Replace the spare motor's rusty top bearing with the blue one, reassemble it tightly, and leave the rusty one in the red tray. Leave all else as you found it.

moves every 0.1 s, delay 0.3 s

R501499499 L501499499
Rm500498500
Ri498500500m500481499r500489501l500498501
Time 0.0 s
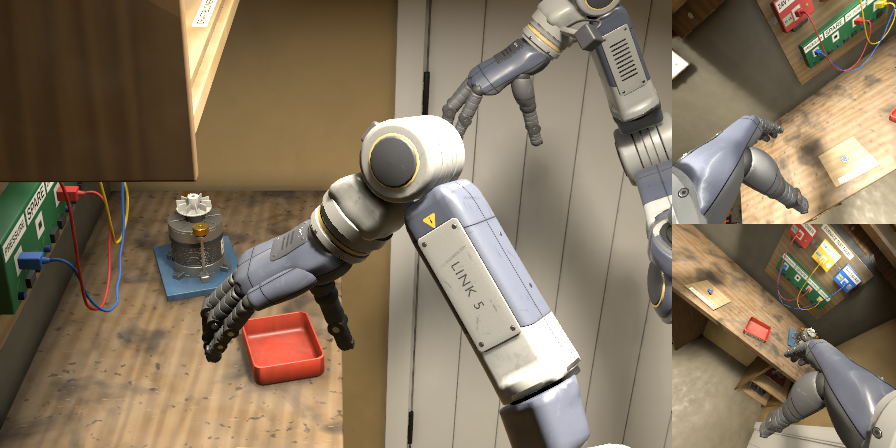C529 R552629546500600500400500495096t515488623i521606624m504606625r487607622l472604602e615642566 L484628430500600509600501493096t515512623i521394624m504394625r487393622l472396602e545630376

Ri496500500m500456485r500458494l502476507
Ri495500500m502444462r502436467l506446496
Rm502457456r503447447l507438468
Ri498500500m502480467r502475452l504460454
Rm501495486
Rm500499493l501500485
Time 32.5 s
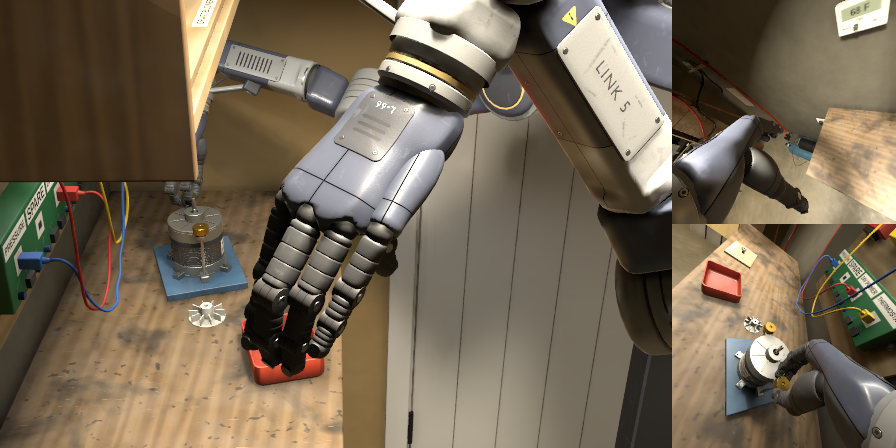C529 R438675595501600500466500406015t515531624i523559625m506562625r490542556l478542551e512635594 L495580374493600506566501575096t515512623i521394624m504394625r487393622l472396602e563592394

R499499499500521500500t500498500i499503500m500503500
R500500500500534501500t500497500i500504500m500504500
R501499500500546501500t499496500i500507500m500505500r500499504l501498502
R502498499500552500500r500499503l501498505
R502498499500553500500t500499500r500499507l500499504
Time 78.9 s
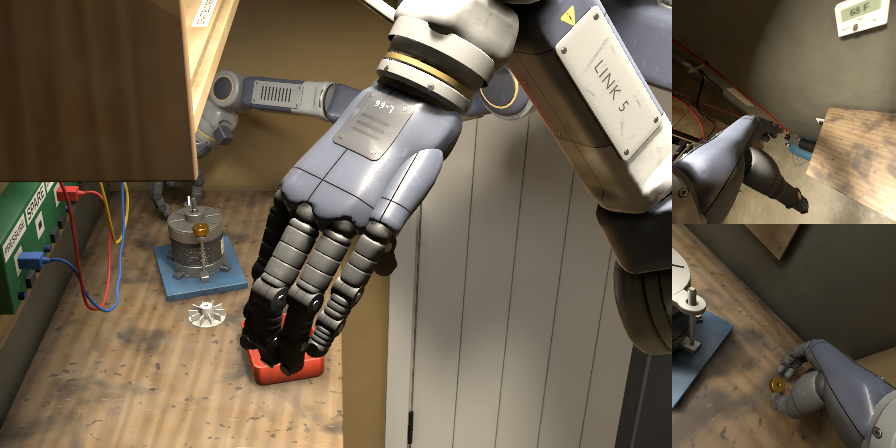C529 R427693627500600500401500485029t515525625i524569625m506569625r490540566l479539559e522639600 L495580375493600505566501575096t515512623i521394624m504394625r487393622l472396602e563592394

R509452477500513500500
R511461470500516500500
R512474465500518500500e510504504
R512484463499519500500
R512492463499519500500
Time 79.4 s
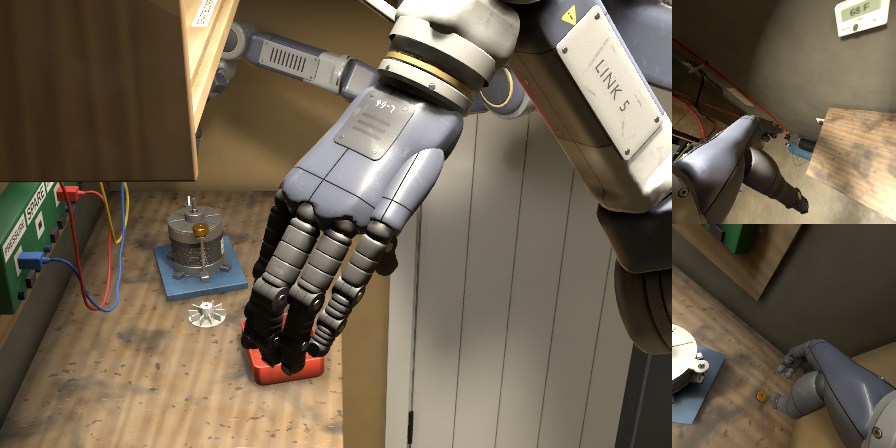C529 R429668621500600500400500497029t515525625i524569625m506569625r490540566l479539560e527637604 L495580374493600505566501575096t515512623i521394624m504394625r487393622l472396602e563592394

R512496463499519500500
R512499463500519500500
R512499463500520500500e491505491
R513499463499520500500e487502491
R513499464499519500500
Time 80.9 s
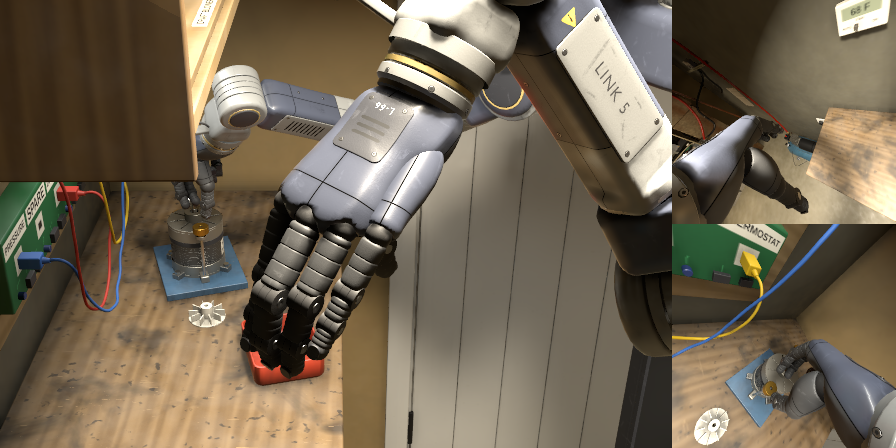C529 R445667568500600500440500580029t515525625i524569625m506569625r490540566l479539560e519648590 L495581374493600506566501575096t515512623i521394624m504394625r487393622l472396602e563592394

hold
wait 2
R501500501
hold
hold
R501500500
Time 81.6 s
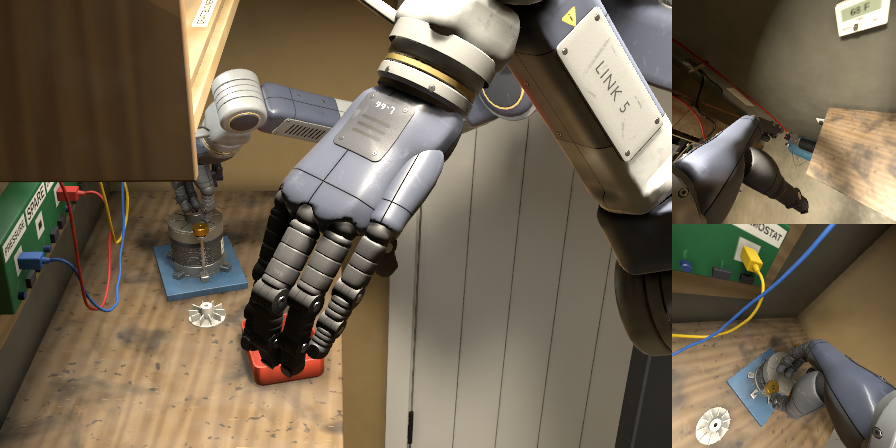C529 R445667568500600500440500580029t515525625i524569625m506569625r490540566l479539560e519648590 L495580374493600506566501575096t515512623i521394624m504394625r487393622l472396602e563592394

R502505499
R502511499
R502514500
R501514500t500505500i500495500m500497500
R501509500t500506500m500496500
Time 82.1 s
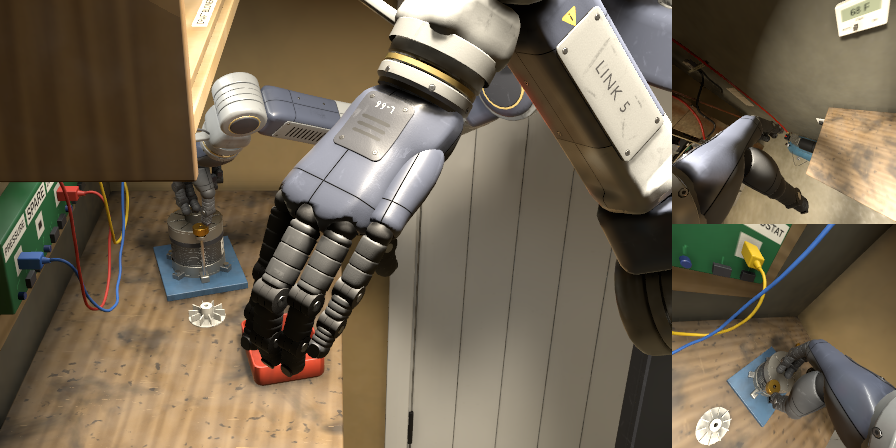C529 R445669568500600500440500580029t515525625i524569625m506569625r490540566l479539560e519649590 L495580374493600506566501575096t515512623i521394624m504394625r487393622l472396602e563592394

R501505500i500495500m500496500
Rt500505500i500494500m500496500
Rt500499500i500495500m500496501
Ri500494500m500496501
Rt500506498i499497499m500499499
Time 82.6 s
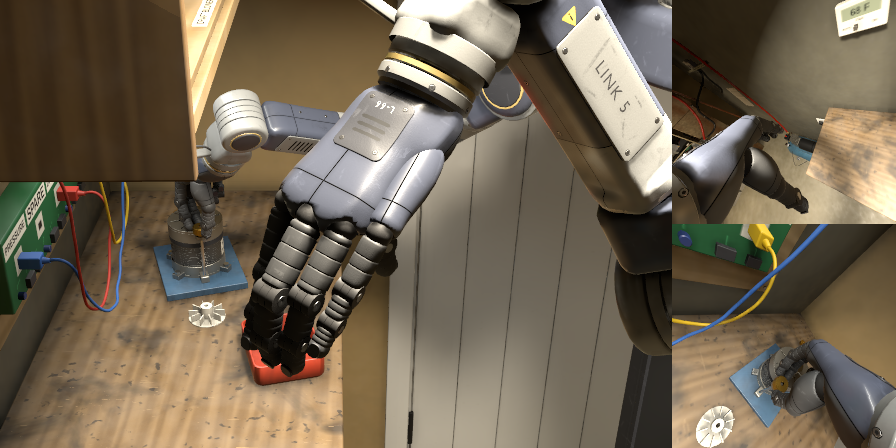C529 R445675568500600499440500580020t515529625i524563626m506565625r490540566l479539560e522652589 L495580374493600506566501575096t515512623i521394624m504394625r487393622l472396602e563592394

Rt501516495i499494497m500496497r500500498l500501498
R502499499t502525492i498491496m500493496r500500497l501500497
Rt502525491i498489496m500491496
Rt502523492r500500497l501501497
R501499501500497500500r500500497l501500498
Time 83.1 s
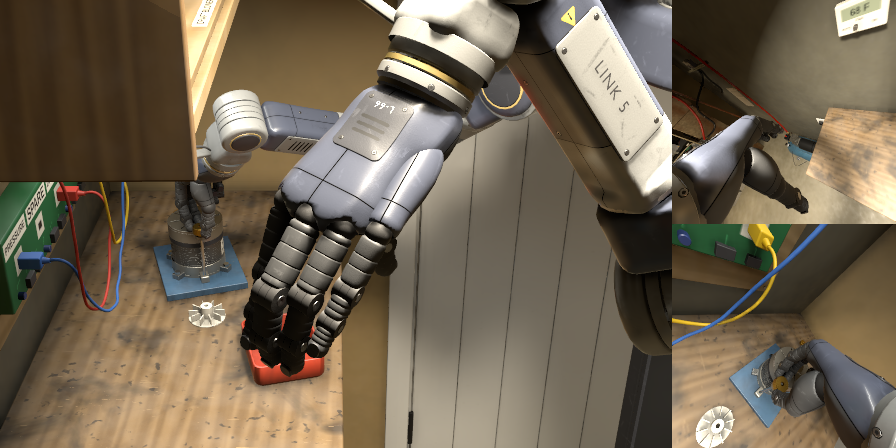C529 R445675568500600499440500580016t515531624i524561625m506563625r490540564l479539558e522652589 L495581374493600506566501575096t515512623i521394624m504394625r487393622l472396602e563592394

R501499501500491500500l500500498
R501498501500483500500r500500497l500500498
R501499501500476500500e515499514
R501499501500468500500r500501497l500501498
R501499501500459500500
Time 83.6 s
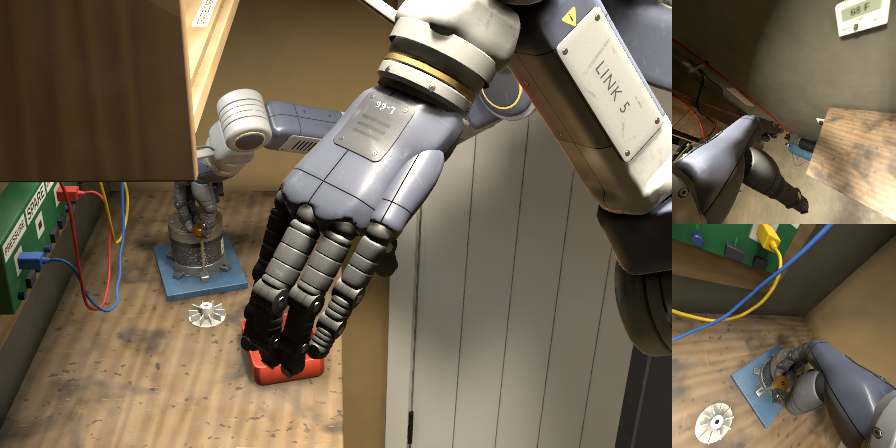C529 R445675568500600500433500574015t515531624i524561625m506563625r490540561l479539555e523652590 L495580374493600506566501575096t515512623i521394624m504394625r487393622l472396602e563592394

R501499500500453500500e526495519
R501499500500451500500r499501498l500501499
R500499501499451500500
R500499501499451500500
R500499500499451501500
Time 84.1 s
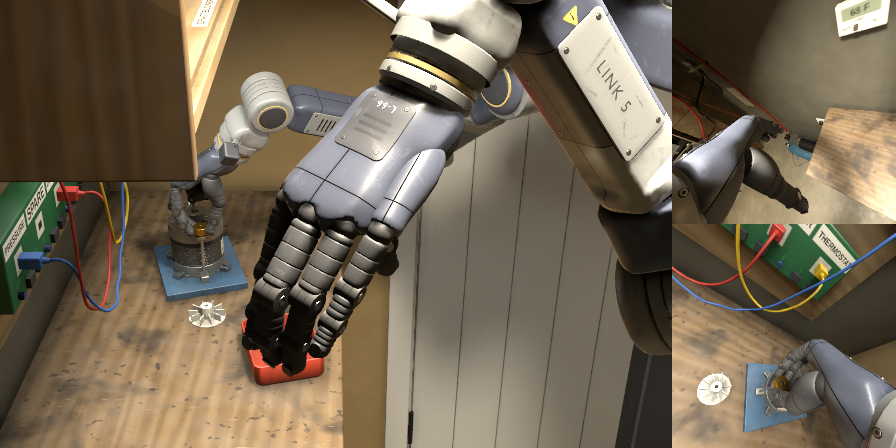C529 R445675568501600501400501503015t515531624i524560625m506562625r490541558l479541552e537651600 L495580374493600506566501575096t515512623i521394624m504394625r487393622l472396602e563592394

R500499500499451501500r500502499l500501499
R500499500499451500500
R500499500499451500500e467477497
R500499500499456500500t500512497i499494498m500496498r500499500
R500499499499466501500t499500500i500499500m500500501l500499501
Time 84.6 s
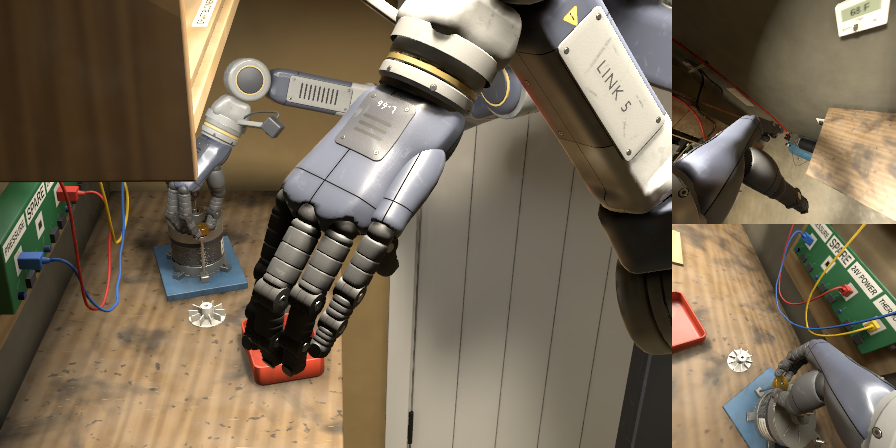C529 R445675569501600501429501429015t516531624i524561625m506562625r490542556l478542551e535645604 L495580374493600506566501575096t515512623i521394624m504394625r487393622l472396602e563592394

R500499499499485501500t500498500i500501500m500502500
R500499499500507500500t499498500i500503500m500503500
R501500500501528500500t499498500i500504500m500504500
R502500500500545500500t499496499i500507499m500505500r500499502l501500501e533517509
R502499499500552500500i499505500r500499504l501498503e533521505
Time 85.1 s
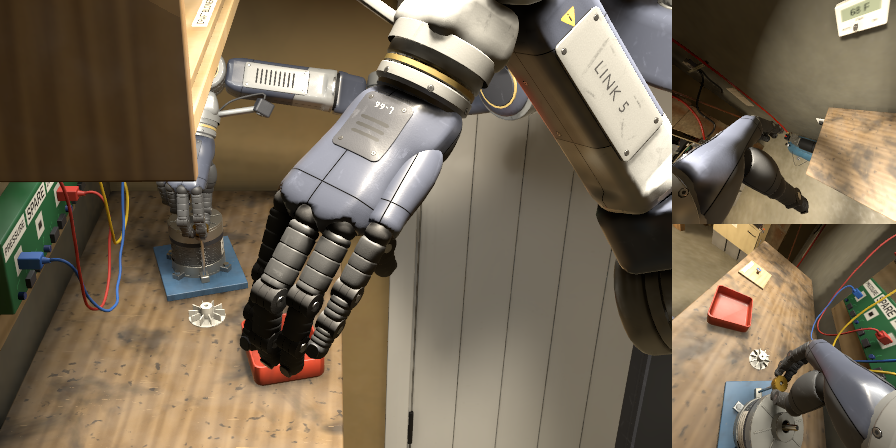C529 R445674569500600500476500403019t516528625i525562626m506563625r490542556l478541551e522637601 L495581374493600506566501575096t515512623i521394624m504394625r487393622l472396602e563592394

R502498498500553501500t500498500m500502500l501498504e523533488
R501498498500553501500r500499506l501499505e513535479
R500498499500553500500
R501499500500554500500r500500504l500500504
R501500500500555500500r500500502l500500502
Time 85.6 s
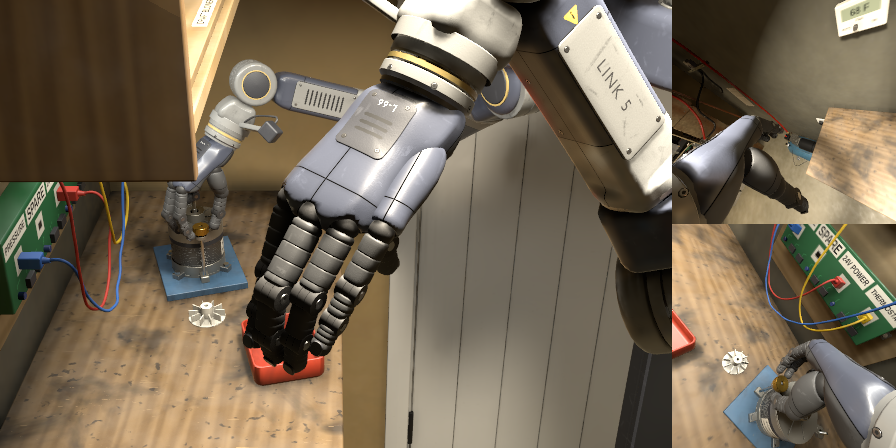C529 R445674568500600500407500464029t515524624i524569625m506568625r490541561l478539555e537652599 L495580374493600505566501575096t515512623i521394624m504394625r487393622l472396602e563592394

R501500500500555500500t500506500i500495500m500496501r500500502l500500502
R501499500501556500500e464497479
R502500500501552499500i500494500m500495500r500500501
R501499500501541499500t499500500i500494500m500494500
R501500500501523499500t500499500i500494500m500494500
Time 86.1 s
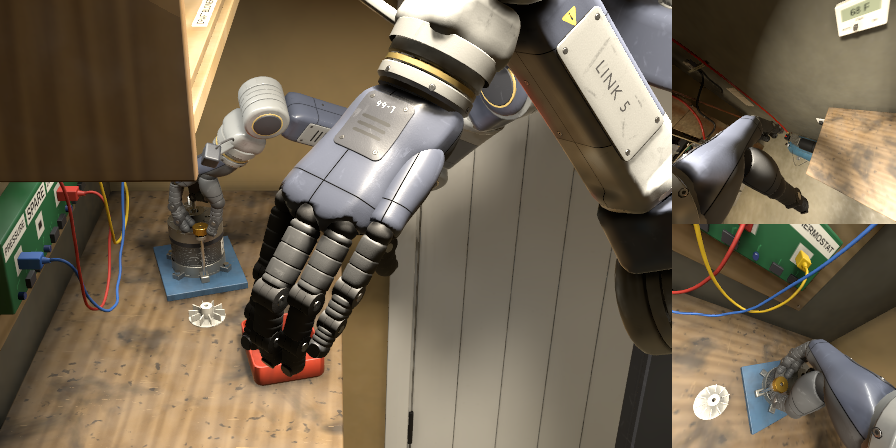C529 R445674568500600499414500552025t515527625i524567626m506567625r490540565l478539559e532657591 L495580374493600505566501575096t515512623i521394624m504394625r487393622l472396602e563592394

R502500500501498499500i500494500m500499500
R502500500500476499500t501504499i500498499m500497498e515501514
R502500500500458499500t501513497i499495498m500494497r500500499l500500499
R502500499500448499500t501521494i498491497m500490496r500500497l501500497
R502499499500445500500t501525492i498488496m500489496e531499522
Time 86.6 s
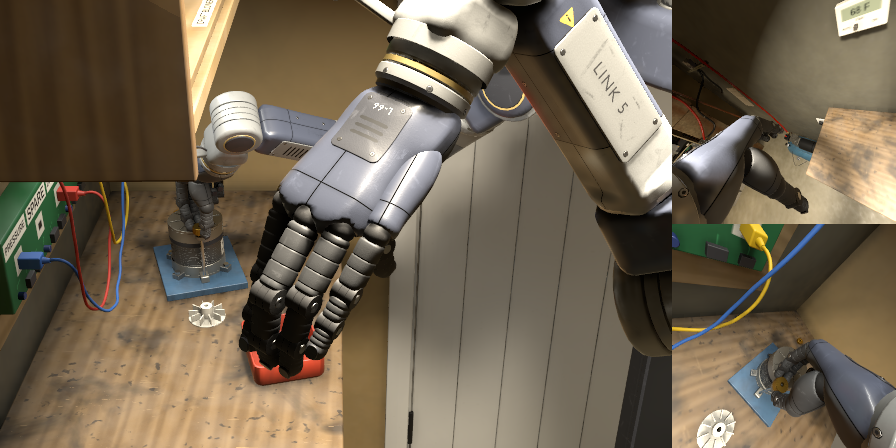C529 R445674569500600500441500580019t515527625i524560626m506562626r490540566l478539560e521656584 L495581374493600506566501575096t515512623i521394624m504394625r487393622l472396602e563592394

R502499500499445500500t501523492r500500497
R502500500499445500500t501523492i498487495m499488495r500500497l501500498
R501500500499446500500l500500498
R501500500499447500500i497488495r500500497l500500498
R501500501499447500500i497489496r500500497l500500498
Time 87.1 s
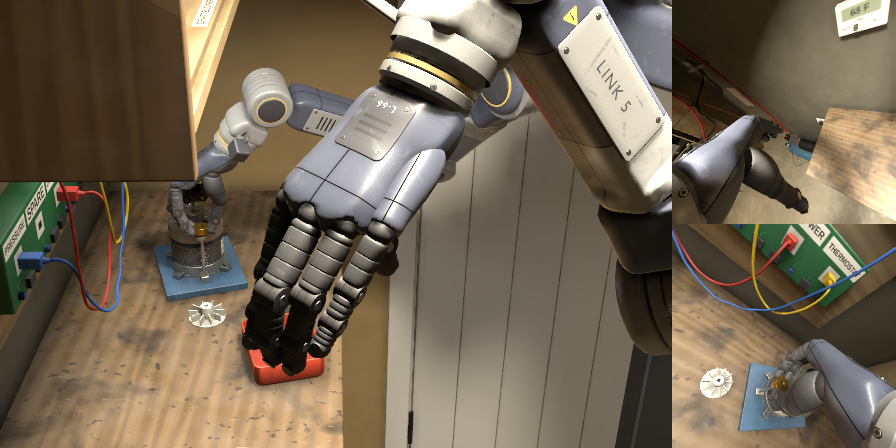C529 R445674568501600500401501487015t516531624i525559626m507562626r490540562l479540556e537654597 L495580374493600506566501575096t515512623i521394624m504394625r487393622l472396602e563592394

R500500501499446500500e471474504
R500499500499447500500t500516495i498492497m500492497
R500499500499457500500t500505499i499498499m500498499r500500501l500500501
R500499500500472500500t499499500i500501500m500501500
R500499500500496500500t499498500i500502500m500503500
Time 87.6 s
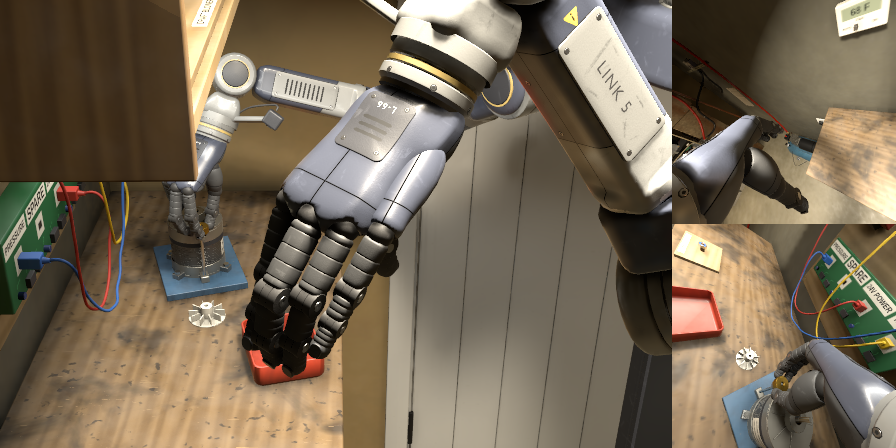C529 R445674568500600500456500410014t517530625i525559625m506561625r490540559l479540554e527643601 L495580374493600506566501575096t515512623i521394624m504394625r487393622l472396602e563592394

R501499500500520500500t498497500i500502500m500504500e514509505
R502500500500539500500t498497499i500504499m500505500
R502499500500550500500t499495499i499508499m500506500r500500502l500500502
R501498499500553500500t499498500l500499504e529520500
R501498499500553500500i499504500m501502500
